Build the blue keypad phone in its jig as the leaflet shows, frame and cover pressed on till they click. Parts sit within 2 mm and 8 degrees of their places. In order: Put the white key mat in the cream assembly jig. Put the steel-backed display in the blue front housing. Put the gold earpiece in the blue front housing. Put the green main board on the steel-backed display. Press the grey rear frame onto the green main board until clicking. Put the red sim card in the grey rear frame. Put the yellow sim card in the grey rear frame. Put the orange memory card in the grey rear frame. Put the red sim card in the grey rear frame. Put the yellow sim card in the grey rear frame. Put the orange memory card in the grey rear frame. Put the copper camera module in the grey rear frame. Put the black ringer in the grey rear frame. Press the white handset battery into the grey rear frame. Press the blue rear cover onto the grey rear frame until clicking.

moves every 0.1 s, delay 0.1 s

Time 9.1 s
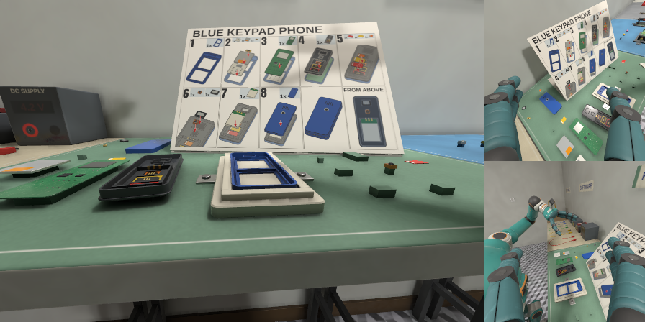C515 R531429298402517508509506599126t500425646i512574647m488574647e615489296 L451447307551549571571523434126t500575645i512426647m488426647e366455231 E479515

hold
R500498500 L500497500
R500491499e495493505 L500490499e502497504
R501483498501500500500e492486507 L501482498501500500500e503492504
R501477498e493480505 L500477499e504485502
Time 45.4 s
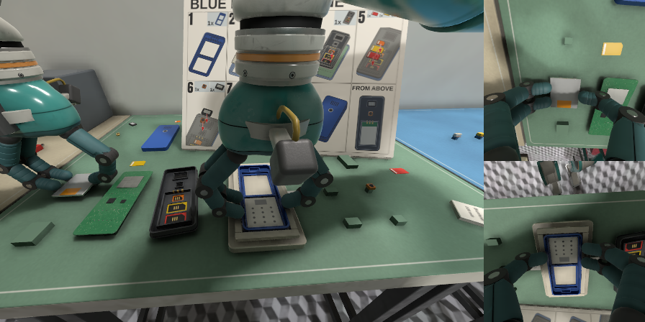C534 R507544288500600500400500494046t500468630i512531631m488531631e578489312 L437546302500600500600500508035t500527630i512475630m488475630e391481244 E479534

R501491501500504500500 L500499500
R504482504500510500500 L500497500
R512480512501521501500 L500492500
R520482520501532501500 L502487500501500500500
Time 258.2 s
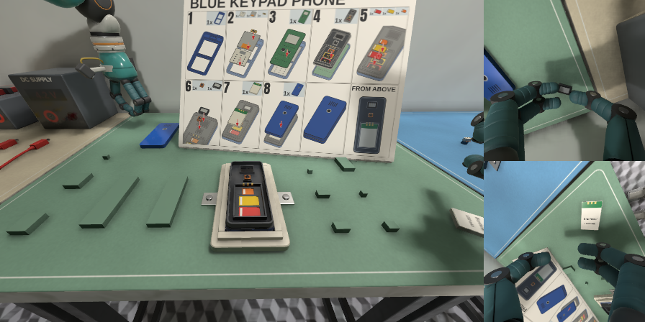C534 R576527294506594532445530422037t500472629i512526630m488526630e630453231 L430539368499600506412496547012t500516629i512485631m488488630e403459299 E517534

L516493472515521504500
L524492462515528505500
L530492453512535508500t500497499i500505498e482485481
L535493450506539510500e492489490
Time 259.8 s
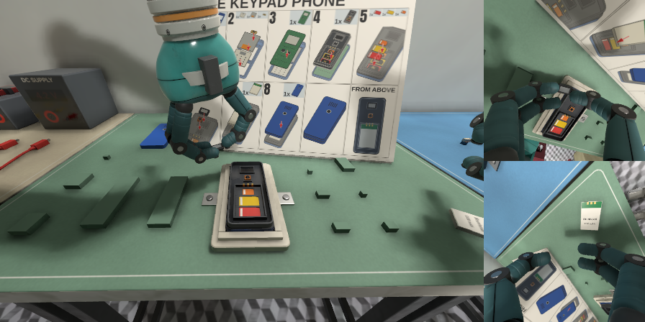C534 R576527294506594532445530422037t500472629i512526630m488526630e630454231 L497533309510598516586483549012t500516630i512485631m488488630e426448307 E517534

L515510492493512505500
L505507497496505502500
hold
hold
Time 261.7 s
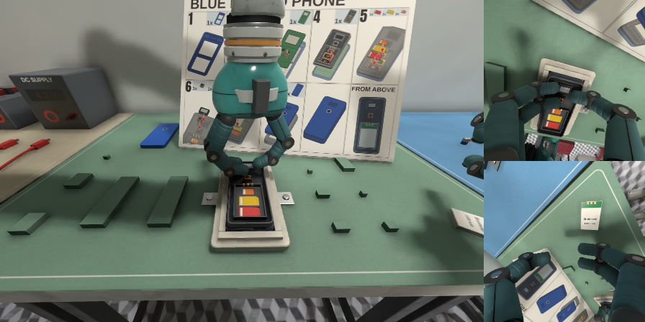C534 R576527294506594533445530422037t500472629i512526630m488526630e630453231 L508539305500600500597500524012t500516630i512485631m488489630e440453310 E517534

hold
Lt500498499i500503498
Lt500499500i500501500
Lt500502500i500498500m500498500
Lt500503500i500497500m500497500
Lt500505500i500495500m500493500
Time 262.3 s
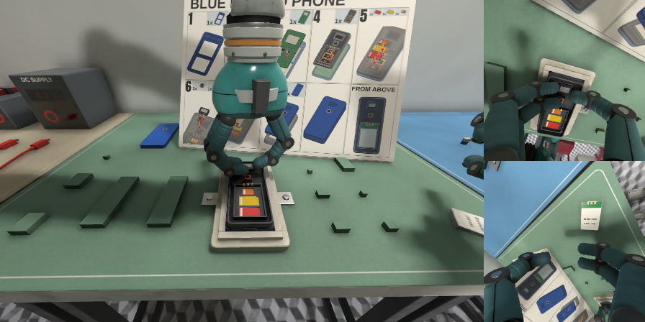C534 R576527294506594532445530422037t500472629i512526630m488526630e630453231 L508539305500600500597500524012t500516630i512485631m488489630e440453310 E517534

Lt500503500i500497500m500494501
hold
Lt500501500
Lm500499500
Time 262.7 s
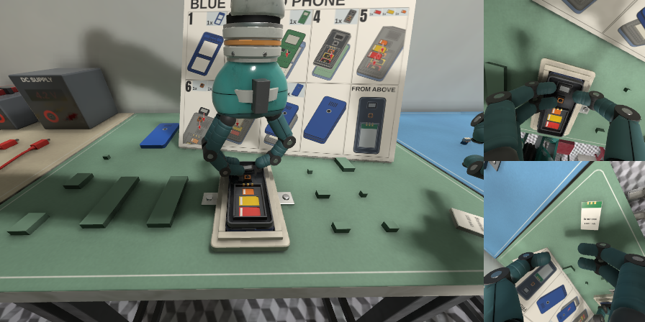C534 R576527294506594532445530422037t500472629i512526630m488526630e630453231 L508539305500600500597500524021t500520630i512481631m488483630e440453310 E517534

hold
hold
hold
hold
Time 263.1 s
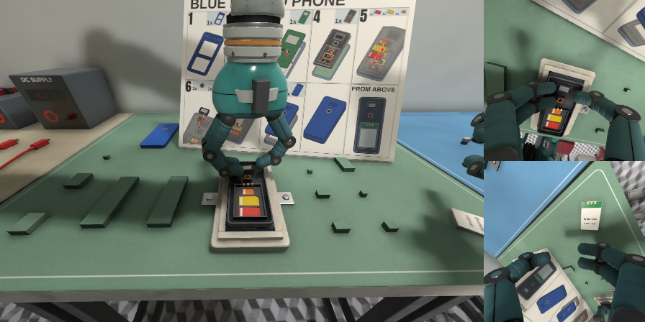C534 R576527294506594532445530422037t500472629i512526630m488526630e630453231 L508539305500600500597500524022t500520630i512481631m488482630e440453310 E517534

R501503495496500501500 L499492500502501499500t500509500i500492499m500492500
R503507490493500502500 L496485500504501498500t500519502i500485502m500484503
R505511486490500502500 L488482502508502495500t500514502
R505515484487500502500 L479483503511503493500t500507502
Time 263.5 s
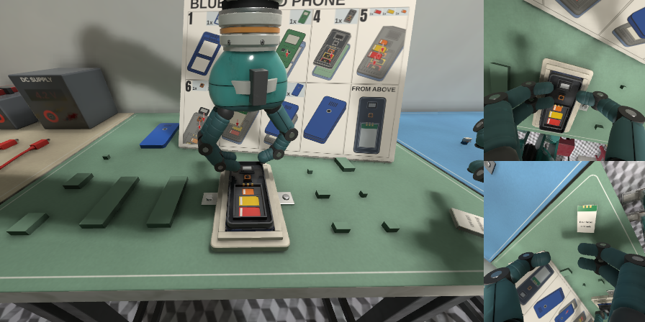C534 R577528292504596527444525421037t500472629i512526630m488526630e631453230 L507536305502600503597498523036t500528630i512474631m488475631e438450309 E517534

R505518485485500502500 L470481505513504492500
R504519486486500502500 L464479507513504494500e451482483
R503515490489500502500 L459480508510505498500e452483479
R503510493493500501500 L455483508507505502500e453486476
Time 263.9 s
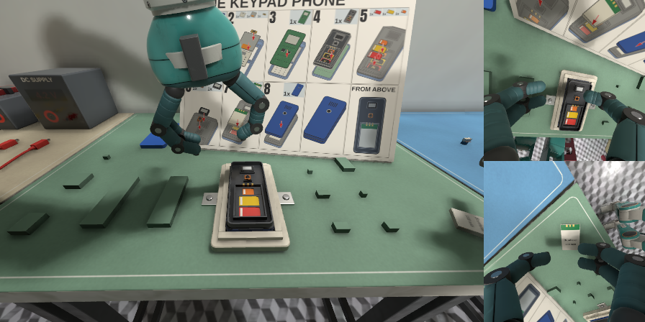C534 R579536284501600507444506417037t500472629i512526630m488526630e630456231 L495528307513597521597484516052t500536632i512466633m488466633e419443304 E517534

R501506496496500501500 L452491509502505505500e458491475
L452497511499505507500
L453505511497505508500
L457510510496505507500
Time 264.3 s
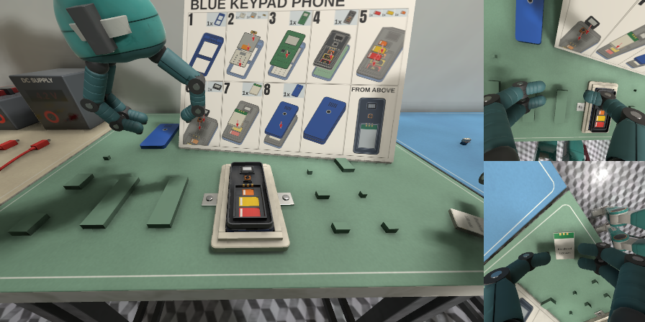C534 R580539282500600500444500417037t500472629i512526630m488526630e630458232 L478523311510596525599487508052t500535632i512466633m488466633e400439293 E517534

L465510507496504505500
L475507505498503503500
L487503503
hold
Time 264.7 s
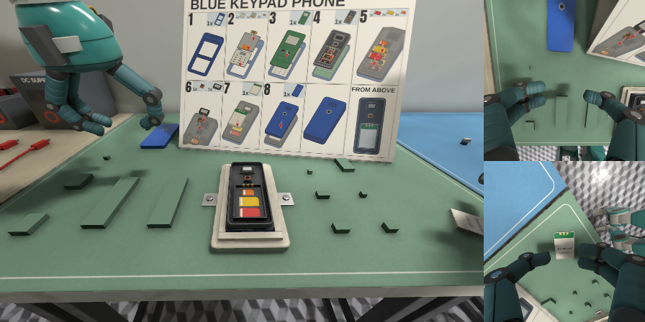C534 R579539282499600500444500417037t500472629i512526630m488526630e630458232 L459527315503598520600496501052t500535632i512466633m488466633e391441285 E517534

hold
hold
hold
hold
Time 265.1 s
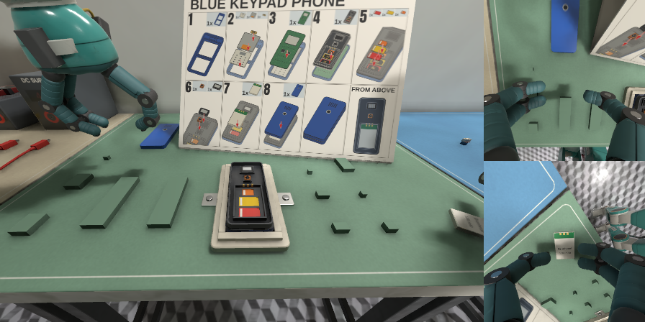C534 R579539282500600500444500417037t500472629i512526630m488526630e630458232 L458527315503598520600497501052t500535632i512466633m488466633e390441285 E517534

hold
R500508500
R499515500
R499516499 L500501500
R500513499
R500508500
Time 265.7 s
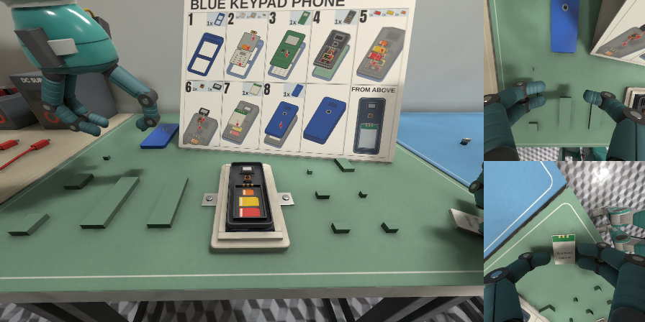C534 R579543282500600500444500417037t500472629i512526630m488526630e630460233 L458527315503598520600497501052t500535632i512466633m488466633e390441285 E517534

R500503500
hold
hold
hold
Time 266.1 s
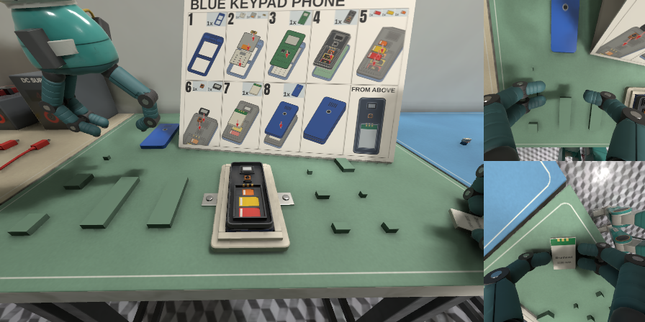C534 R579546282500600500444500417037t500472629i512526630m488526630e630462233 L458527315503598520600497501052t500535632i512466633m488466633e390441285 E517534

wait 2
Rt500505500i500495500m500495500
hold
Ri500495500m500495500
Rt500503500i500495500m500495500
Rt500498500i500499500m500499500
Rt500500499i500499499m500499499
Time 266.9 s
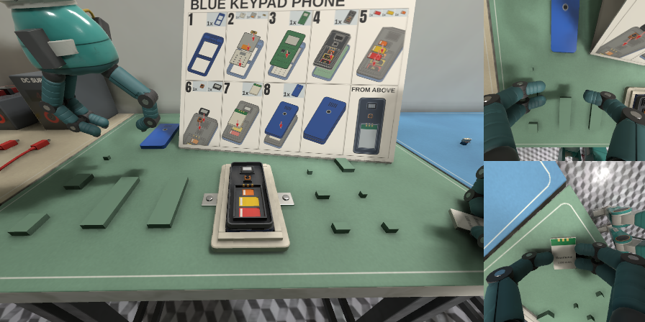C534 R579546282500600500444500417028t500476629i512522631m488522630e630461233 L458527315503598520600497501052t500535632i512466633m488466633e390441285 E517534

Rt500503498i500498499m500498499
Rt500502499i500499499m500499499
Rt500504499i500497499m500497499
Ri500496499m500496499
Rt500505498
Ri500495499m500495499
Rt500506498
R500497500
R500491501
R499484501502497499500
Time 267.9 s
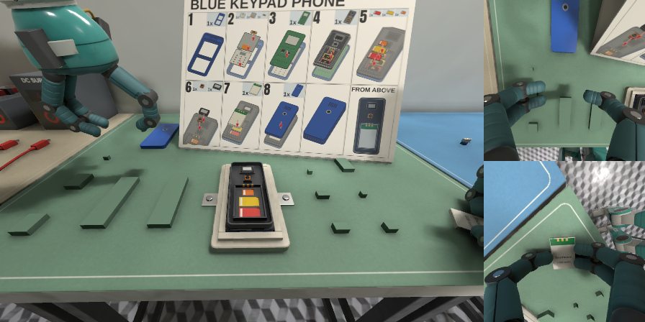C534 R579546282500600500444500417028t500476630i512520631m488520631e630461233 L458527315503598520600497501052t500535632i512466633m488466633e390441285 E517534

R496481500504492499500
R487481499508485497500
R476480500513476495500e498489503
R466480502515468495500e494490509
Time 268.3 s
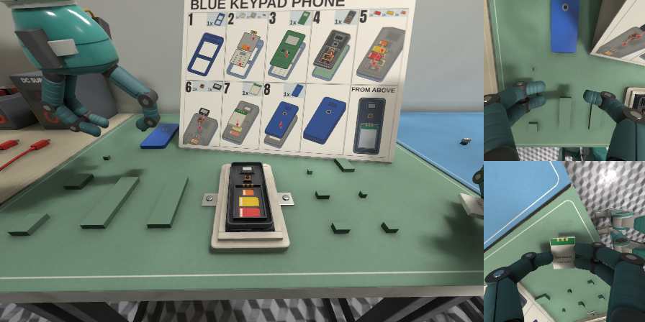C534 R577538282502600507455507411027t500476630i512520631m488520631e630458232 L458527315503598520600497501052t500535632i512466633m488466633e390441285 E517534

R460480503514464494500e491492515
R456481503511462494500e486493523
R454483503506461493500e480493529
R452487504503460493500e475494533
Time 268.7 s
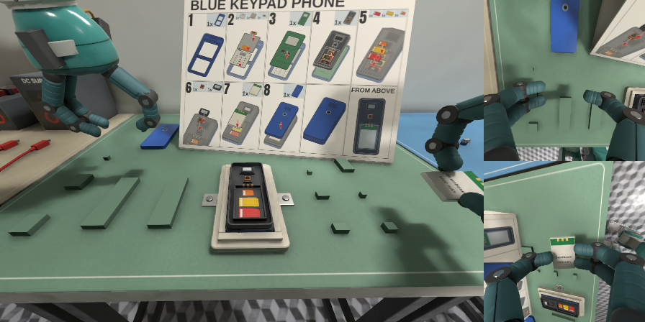C534 R562530284501596527499527404027t500476630i512520631m488520631e626454239 L458527315503598520600497501052t500535632i512466633m488466633e390441285 E517534

R451492505502460493500e471494534
R450501504502460493500e467499536
R450505506502460492500e463501535
R452511506498461492500e459503533
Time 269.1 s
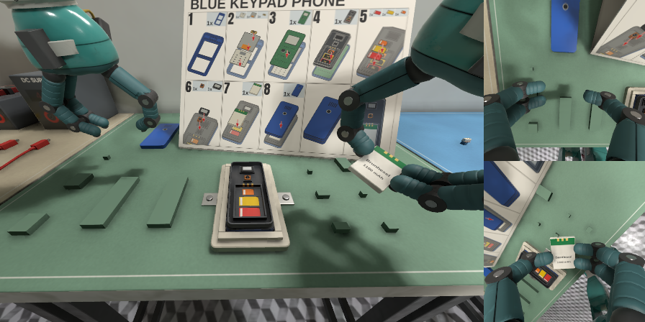C534 R538525286493595530563527428027t500476630i512520631m488520631e613451254 L458527315503598520600497501052t500535632i512466633m488466633e390441285 E517534

R454514505493462491500
R458515505489464490500
R461514505486467490500
R470514504487474492500
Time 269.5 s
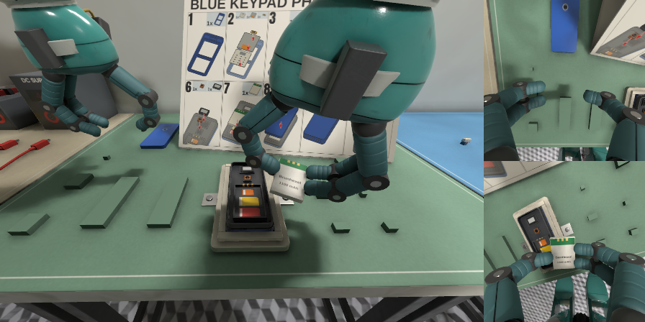C534 R518531288493598516596511473027t500476630i512520631m488520631e593453268 L458527315503598520600497501052t500535632i512466633m488466633e390441285 E517534

R482515502491483495500
R493512501495491498500
R498506500498496499500
R500501500500499500500
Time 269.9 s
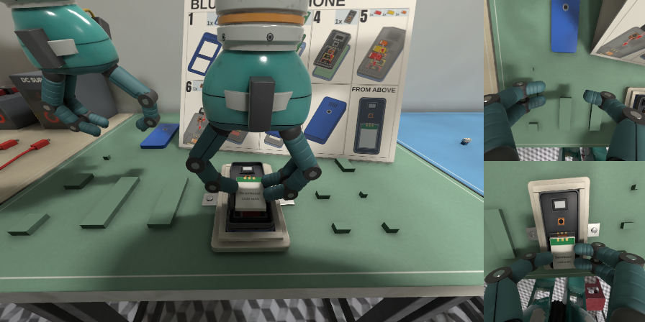C534 R509537289499600500600501500027t500476630i512520631m488520631e579458274 L458527315503598520600497501052t500535632i512466633m488466633e390441285 E517534

hold
hold
hold
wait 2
R500504501
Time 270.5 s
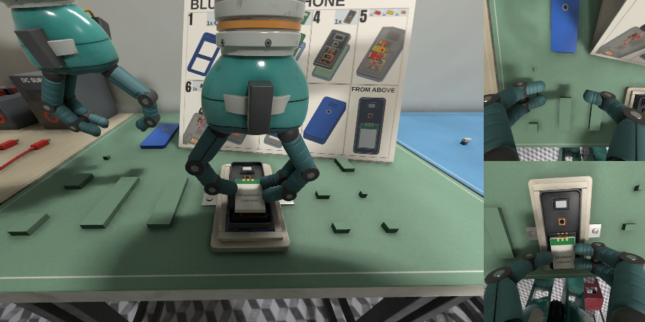C534 R509538289500600500600500501027t500476630i512520631m488520631e579458274 L458527315503598520600497501052t500535632i512466633m488466633e390441285 E517534

R501507501
R501505501
hold
R500500500
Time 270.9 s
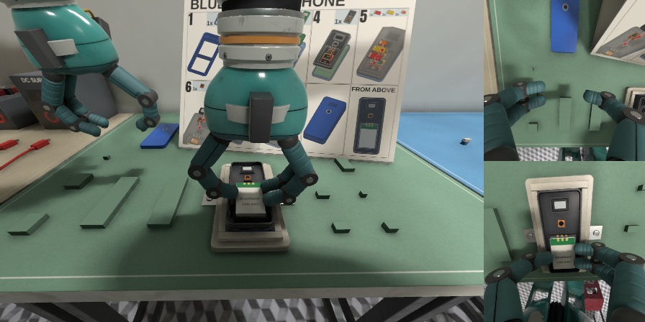C534 R509540289499600500600501501027t500476630i512520631m488520631e579459274 L458527315503598520600497501052t500535632i512466633m488466633e390441285 E517534

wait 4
Rt500503499i500498499m500498499
Rt500499500i500499500m500499500
Rt500498500i500502500m500502500
Rt500497500i500503500m500503500
Rt500496500i500506500m500506500
Rt500498500
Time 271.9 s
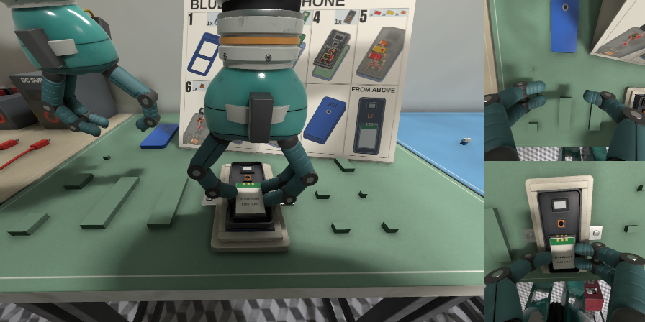C534 R509540289500600500600500501030t500474630i512522631m488522631e579459274 L458527315503598520600497501052t500535632i512466633m488466633e390441285 E517534

hold
hold
Rt500501500
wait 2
R500498500
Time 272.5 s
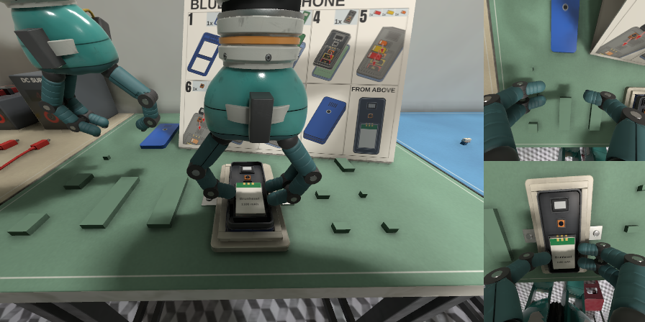C534 R509540289500600500600500501036t500473630i512526631m488526631e579459274 L458527315503598520600497501052t500535632i512466633m488466633e390441285 E517534

R500496500
R502496500
R508497500
R516499500
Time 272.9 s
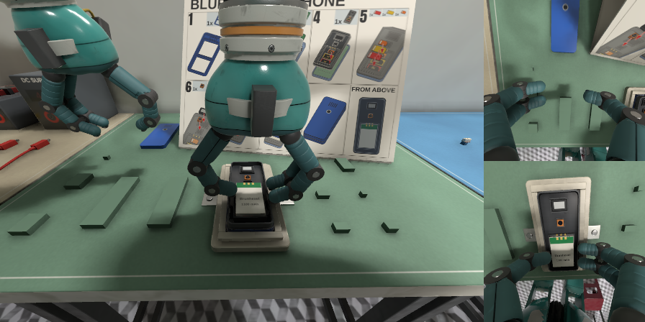C534 R510538289500600500600500501036t500473630i512526631m488526631e579458274 L458527315503598520600497501052t500535632i512466633m488466633e390441285 E517534

R517501500
R511503500
R504505500
R501508500
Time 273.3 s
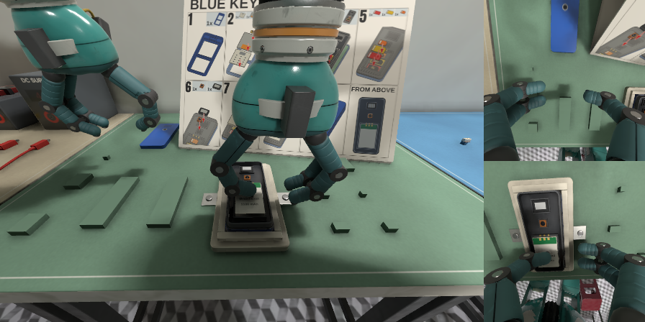C534 R515539289499600500600501501036t500473630i512526631m488526631e585458272 L458527315503598520600497501052t500535632i512466633m488466633e390441285 E517534

R500508500
R500509500
R501510500500500499500
Rt500498502
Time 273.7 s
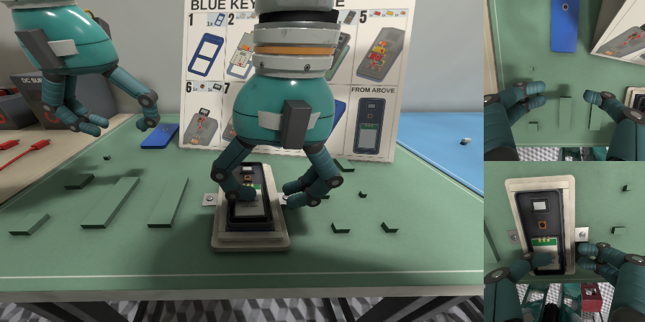C534 R515541289499600500600501501035t500474628i512526631m488526631e585460272 L458527315503598520600497501052t500535632i512466633m488466633e390441285 E517534

R503504500
R503500500t500497504
R502496500
R501492500t500498504
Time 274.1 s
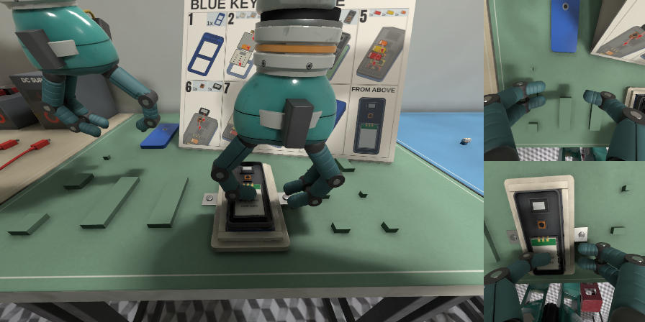C534 R515540289499600500600501501036t500473629i512526631m488526631e585459272 L458527315503598520600497501052t500535632i512466633m488466633e390441285 E517534

R500492500t500499502
Rt500501500
Rt500502498
hold
L500500500
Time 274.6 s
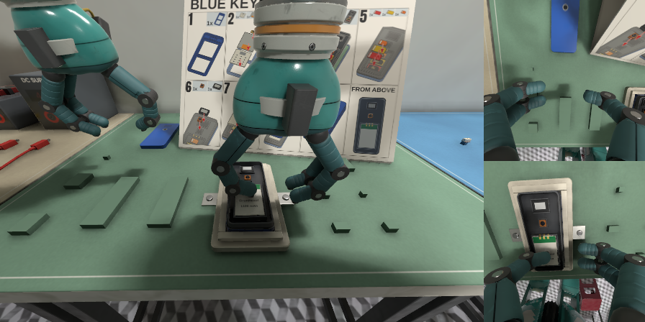C534 R516538289500600500600500501036t500473630i512526631m488526631e585458272 L458527315503598520600497501052t500535632i512466633m488466633e390441285 E517534

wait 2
R501493500501500500500 L494498510501500500500
R503485500503500501500 L487496522502500500500
R509483501508500502500e515483492 L480494535505500501500e494497492
R517484502512500503500 L476494545508500502500e495497494
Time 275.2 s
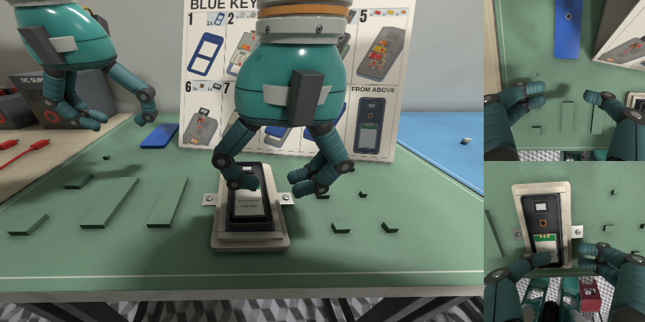C534 R516536289500600501600500501036t500473630i512526631m488526631e586456271 L456526318503598521600497501052t500535632i512466633m488466633e389441284 E517534

R526482503513500504500 L477498552506500502500
R533482505513500503500 L484506552501499501500
R540484508510500501500 L504519541492500501500
R543491508506500499500e533490473 L522532524483500500500
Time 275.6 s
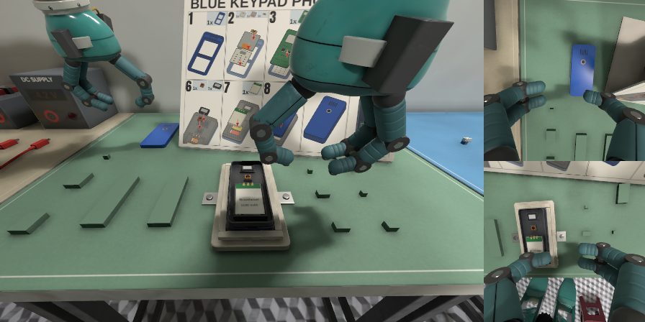C534 R527527291494597522600505502036t500473630i512526631m488526631e600448264 L446525341501596528600499502052t500535632i512466633m488466633e389441285 E517534

R543499508505501498500e530494474 L527530510481500500500
R540504508504501497500 L522520502484500501500
R532507505503500498500 L512511498491500501500
R523506504504500499500 L504504499497500500500
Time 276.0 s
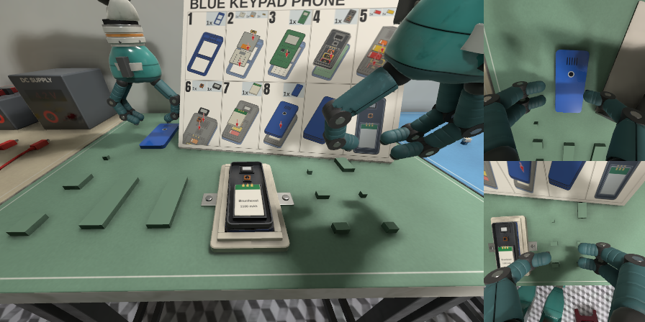C534 R538526294497596529600503502036t500473630i512526631m488526631e606447252 L448538346500600503600500501052t500535632i512466633m488466633e398449298 E517534

R512504502
hold
hold
hold
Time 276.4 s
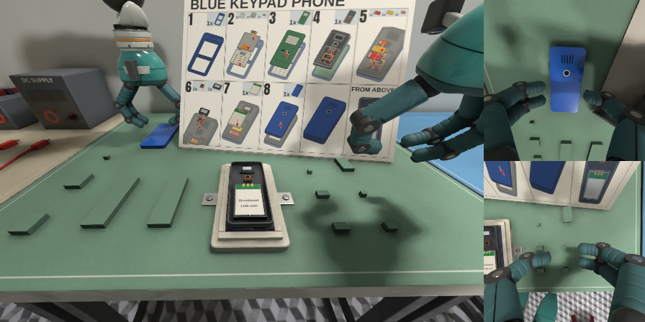C534 R551527296497594533600502502036t500473630i512526631m488526631e618448249 L456538347500600500600500501052t500535632i512466633m488466633e407450300 E517534

hold
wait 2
L500506500
L501513501
L501515501
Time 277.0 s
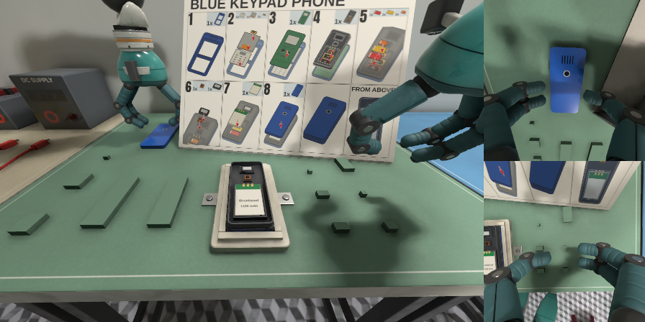C534 R551527296498594533600502502036t500473630i512526631m488526631e617448249 L456538347500600500600500501052t500535632i512466633m488466633e407450300 E517534

L501513501
L500507500
hold
L500500500
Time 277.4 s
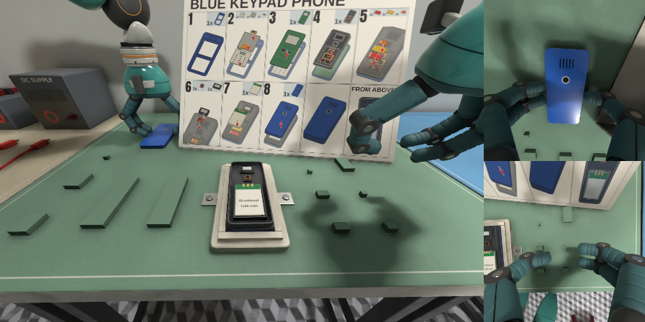C534 R551527296498594533600502502036t500473630i512526631m488526631e617448249 L456544347500600500600500501052t500535632i512466633m488466633e408453301 E517534

hold
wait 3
Lt500494497i500505497m500505497
hold
Lt500499499
